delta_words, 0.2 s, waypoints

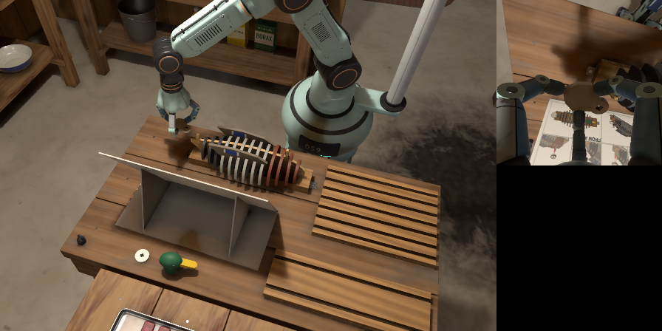R -195 903 893, -1 100 0, 83 1 -55, 43, tips 0 -30 133, 26 15 132, -26 15 132. Base. Camera 1882, 1 77 63, 100 -2 0

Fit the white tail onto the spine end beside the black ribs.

R right 22 up 2 near 10 ccw 12 close 15t500509497i488494494m512494494 B500500500
